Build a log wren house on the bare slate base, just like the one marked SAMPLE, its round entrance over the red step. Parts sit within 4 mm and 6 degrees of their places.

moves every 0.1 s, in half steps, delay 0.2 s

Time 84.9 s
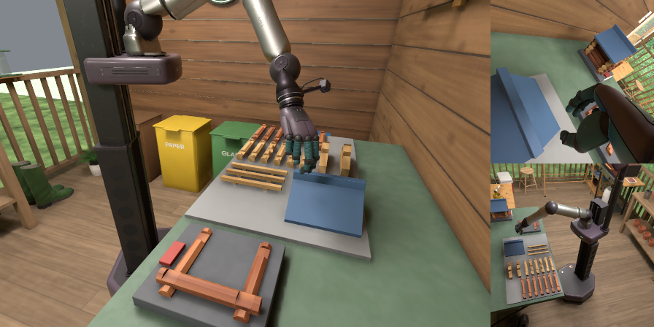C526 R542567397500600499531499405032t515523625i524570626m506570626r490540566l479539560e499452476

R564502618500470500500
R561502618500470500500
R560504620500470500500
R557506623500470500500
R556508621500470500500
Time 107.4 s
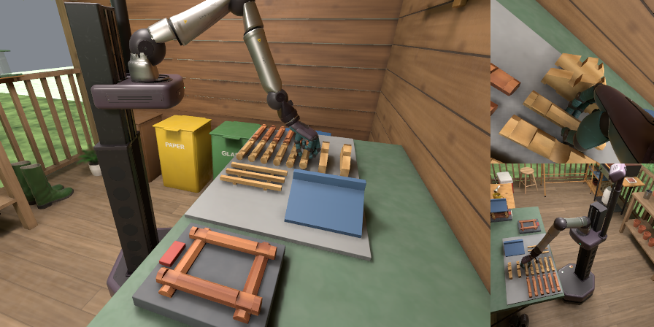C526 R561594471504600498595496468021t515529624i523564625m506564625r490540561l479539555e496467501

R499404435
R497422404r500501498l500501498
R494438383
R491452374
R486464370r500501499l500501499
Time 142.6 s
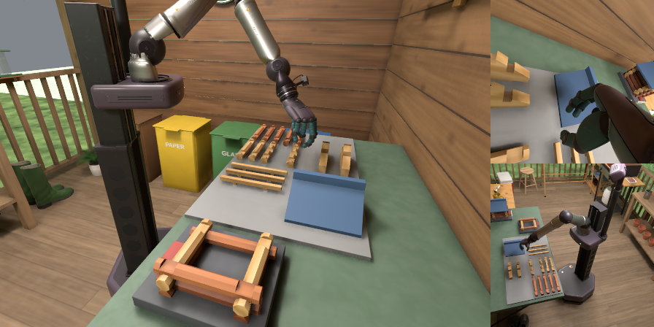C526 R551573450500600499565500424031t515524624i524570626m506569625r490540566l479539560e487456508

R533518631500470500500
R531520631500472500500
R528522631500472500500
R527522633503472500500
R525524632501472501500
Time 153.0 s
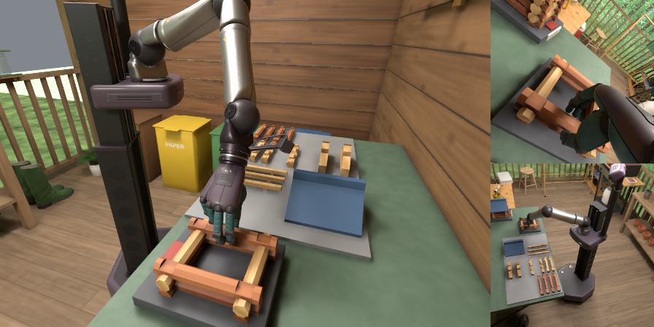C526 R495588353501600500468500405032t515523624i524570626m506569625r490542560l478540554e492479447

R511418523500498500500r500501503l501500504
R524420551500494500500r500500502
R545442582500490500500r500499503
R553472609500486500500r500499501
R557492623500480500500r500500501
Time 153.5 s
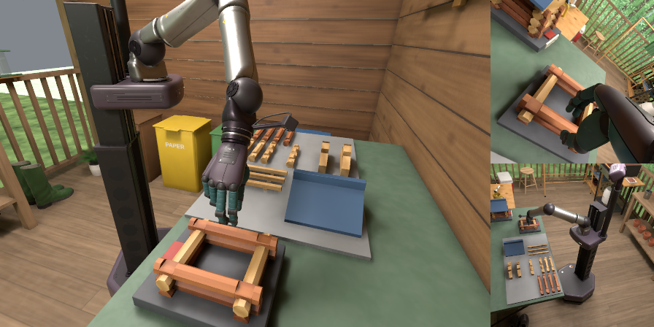C526 R498574358501600500470500404031t515524624i524570626m506569625r490541565l479539559e491467457

R553502627500476500500
R549506629500472500500
R543508629500468500500
R539508631499464499500
R535512632499462499500
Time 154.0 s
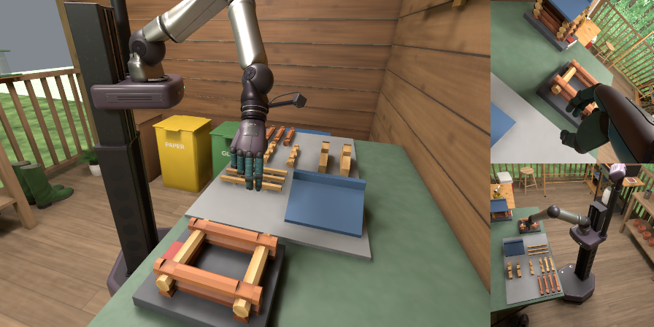C526 R512573388501600499490499401031t515524624i524570626m506569625r490541566l479540559e493462478

R532512633499458499500
R526514630500456500500
R522514629500454500500
R516514627500454500500
R512514623500452500500
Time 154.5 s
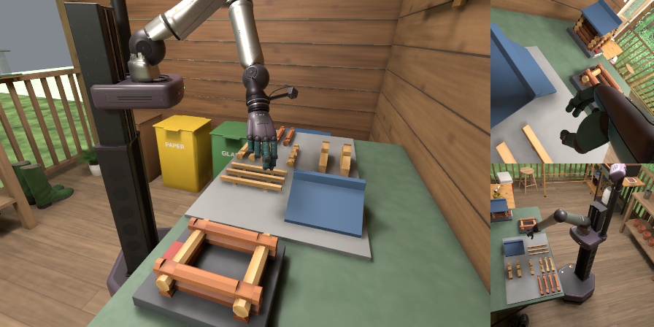C526 R519576417502600499522498402031t515524624i524570626m506569625r490541566l479540559e490458497

R509514617499452499500
R504514613499452499500
R503516612499454499500e478500561
R498516611500454500500e478504558
R495516608500454500500e478506558
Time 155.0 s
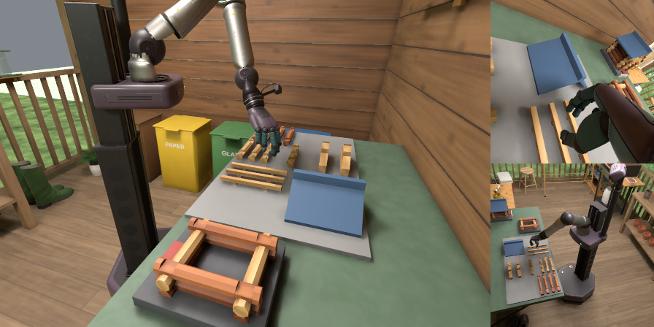C526 R521579443503600498555497417031t515524624i524570626m506569625r490541566l479540559e485456512

R491516604500452500500
R488516604500452500500
R484518603500452500500
R481520603500454500500
R479522599499454499500
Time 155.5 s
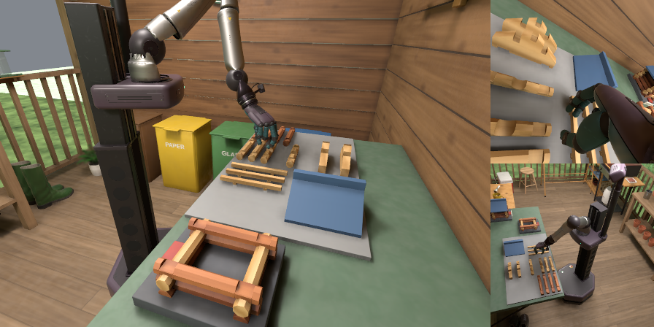C526 R520583467503600498581496442031t515524624i524570626m506569625r490541566l479540559e480457524

R478524588499460499500e481526555
R480524571500468500500e486526546
R486518546501480499500
R491510522501490499500
hold
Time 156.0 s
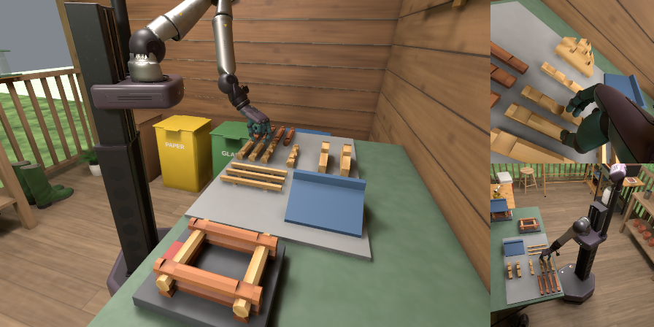C526 R516588485504600498594496466031t515524624i524570626m506569625r490541566l479540559e476462535

hold
hold
R500510497
R501522499
R501536499
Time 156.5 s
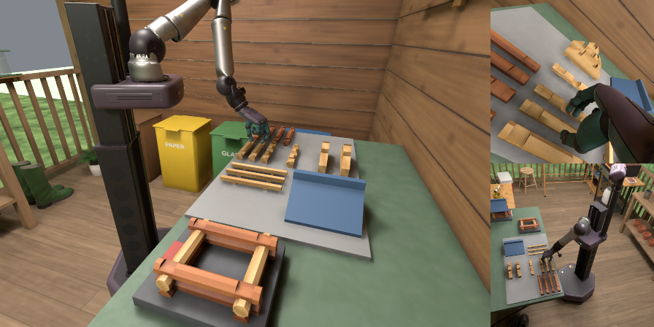C526 R516589486505600498595495468031t515524624i524570626m506569625r490541566l479540559e477464536

R501542499
R500538497
R500530497
hold
R497508497
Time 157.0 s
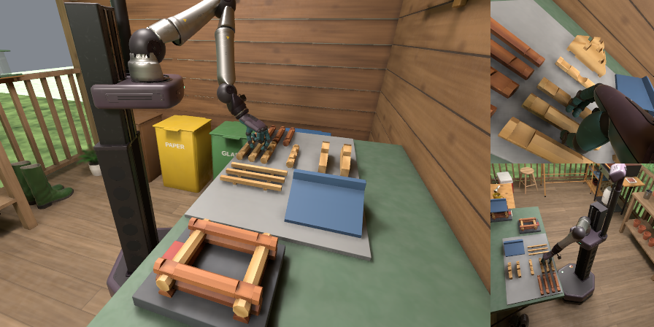C526 R516597486504600498595495468031t515524624i524570626m506569625r490541566l479540559e481472538

hold
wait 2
Rt500504500i500494499m500496500
hold
Rt500504500i500494500m500495500
Rt500499500i500501500m500495500
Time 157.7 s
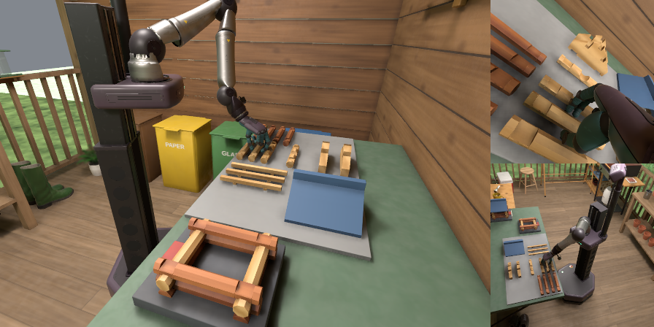C526 R516598486505600498595495468025t515527624i524566625m506567625r490541566l479540559e482474538

Rt500503500i499499500m500499500
Rt501512497i499496498m500496498r500500498l500500498
Rt502520494i499491498m499493497r500500497
Rt502521493i499491497m499491496l501500497
R500488494i499489497m499490496r500500497
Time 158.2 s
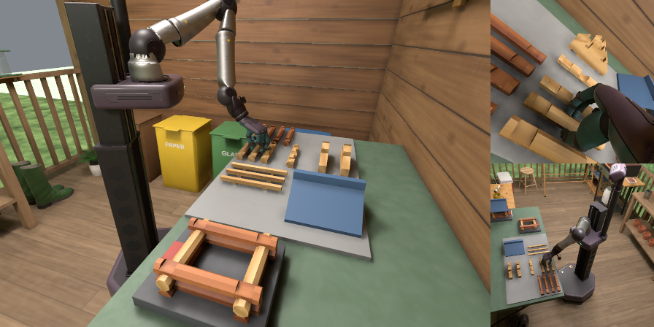C526 R516598486504600498595495468022t516529624i524565625m506565625r490541564l479540558e482474538

R502468489m500489496r500500497l501501498
R508446470l500500498
R515430441t501520494r500500497l500500498
R522428412e511424406
R526432389m499490496r500501497l500501498e517432390
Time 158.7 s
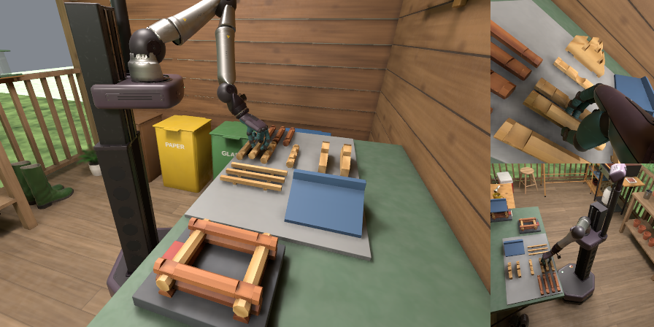C526 R517592483505600498595495468021t516529624i524565625m507565625r490540561l479540555e481465532

R525444378501500501500e520446381
R523452371
R519458367r500501498l500501498
R515462366
R510468365e509486390
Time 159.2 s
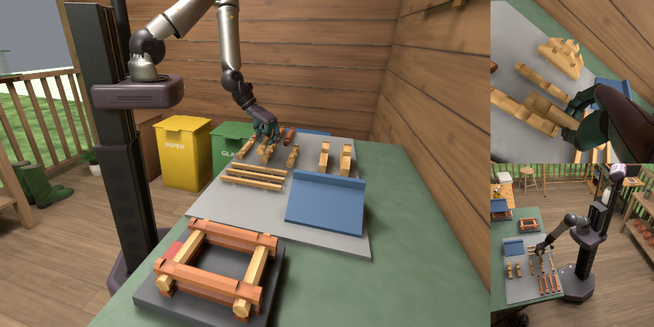C526 R523580459504600499595496468021t515529624i524564625m506565625r490541558l479541553e485453506

R509472363r499501499
R504476362
R500478364
R496478363e504514410
R492480362
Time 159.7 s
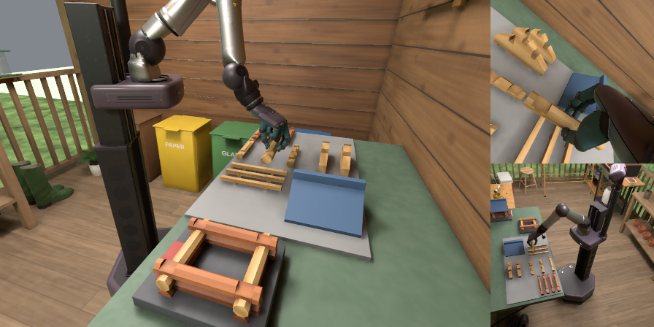C526 R525573429504600499595496468021t515529624i524564625m506565625r490542556l478542551e486451482

R489482362
R485486364
R482488364
R479488364499500499500
R476490364
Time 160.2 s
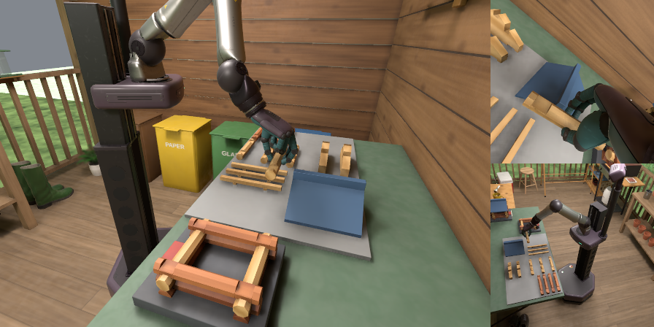C526 R523569395504600499595496468021t515529624i524564625m506565625r490543556l478542551e486457462

R472492366
R471496367
R467498369
R464504369
R460508371
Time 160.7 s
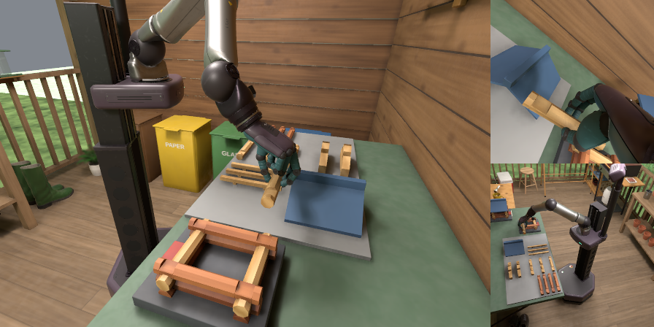C526 R518568368504600499595496468021t515529624i524564625m506565625r490543556l478542551e484468443

R457518374499502499500
R456528381
R463540403
R473546434
R485538465
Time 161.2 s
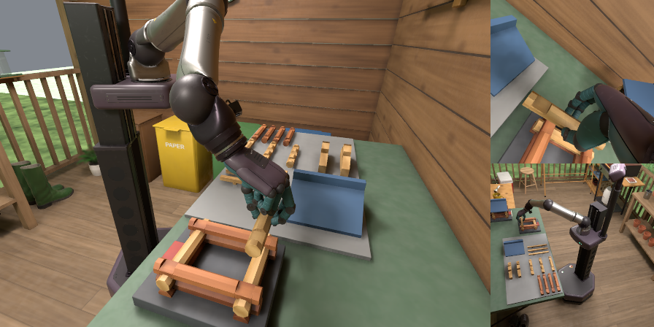C526 R510572340504600499595496468021t515529624i524564625m506565625r490543556l478542551e475485423

R492522488
hold
hold
hold
hold
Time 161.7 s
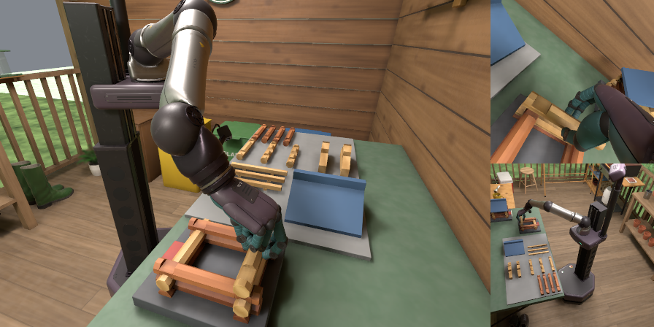C526 R507579333504600499594496467021t515529624i524564625m506565625r490543556l478542551e472491419

hold
R499496504
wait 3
R497504503
R497512503500502500500
R497520503
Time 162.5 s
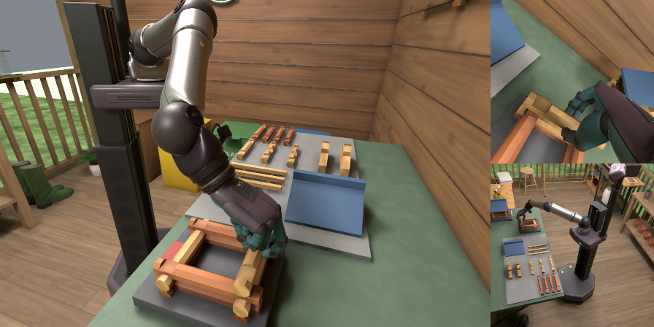C526 R507579333504600498594495467021t515529624i524564625m506565625r490543556l478542551e473491419

R499522501
R499522501
R497520503500498500500t503520493i498490497r500501500
hold
R497504503
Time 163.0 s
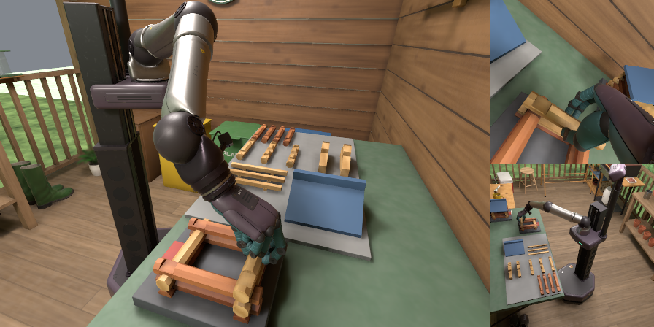C526 R507583333504600499594496467021t515529624i524564625m506565625r490543556l478542551e472494418

hold
hold
Rt501510498i499495499m500495498
Rt500500501i500499500m500499500
Rt500498500i500502500m500502500
Rt500497500i500504500m500504500
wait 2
Rt500499500m500501500r500500503l500499501
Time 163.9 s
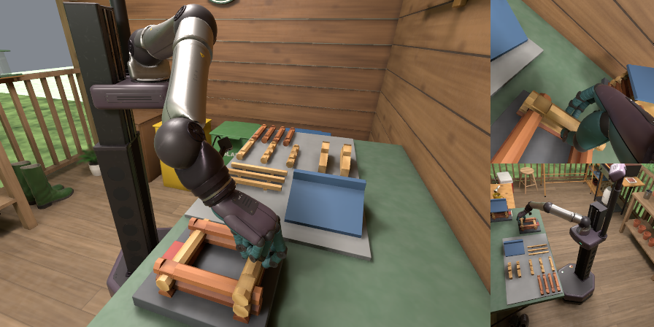C526 R507585333504600499594496467028t515525624i523569625m506568625r490543556l478542551e472494418

Rt500499500m500501500r500498506l501498505
R499486501r500499504l500499504
R499466504r500498505l501498504
R504446522i501501500r500499504l501498503
R513434554r500498503l501499503
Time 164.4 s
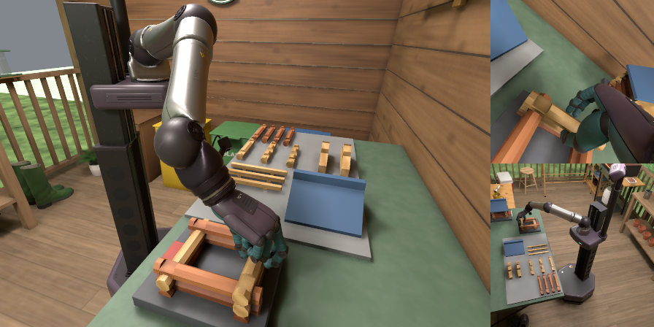C526 R507583334504600499594496467030t515524624i523569625m506570625r490542561l478540555e473493419

R524436588r500500502
R532448611r500500502
R534462624l500500501
R536474631
R535482632
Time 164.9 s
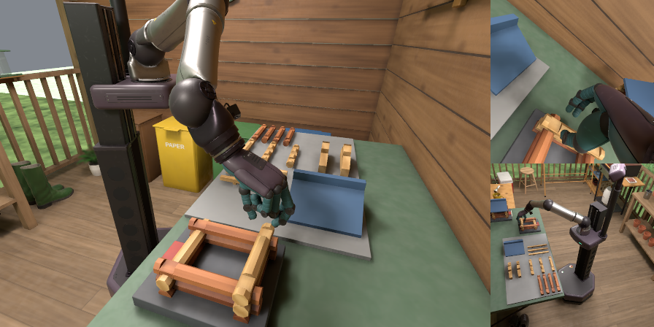C526 R513571351505600498594495467031t515524624i524570625m506570625r490540566l479539559e481475433

R536488634
R536492634
R536496634
R536500634
R536502634e510464589
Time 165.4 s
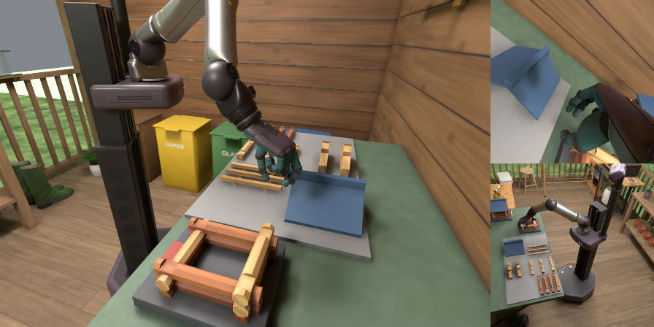C526 R522568381504600498594495467031t515524624i524570625m506570625r490540566l479538559e486461454

R535504632
R536506631
R536510631
R536512631
R536514631e500488585
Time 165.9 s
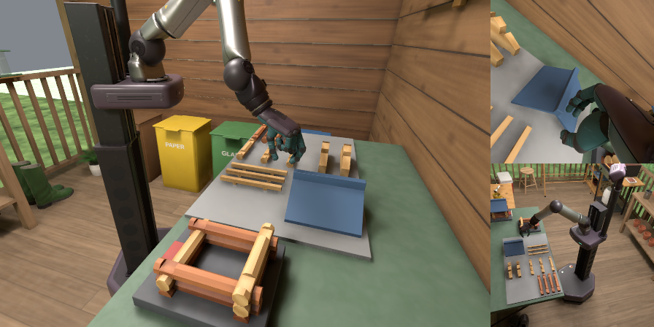C526 R530570410504600498594495467031t515524624i524570625m506570625r490540566l479538559e487453473

R536516631500498500500e502496588
R536520631e503504591
R536522631e503508591
R535528630e504516592
R535532627e504524595
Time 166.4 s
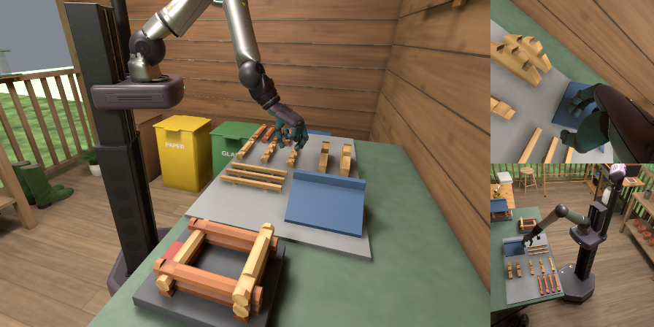C526 R539574439504600498595495468031t515524624i524570625m506570625r490540566l479538559e487453492

R533540623e506538596
R531548616e507548594
R526554595e511556582
R520554565e514556563
R509542535e512546540
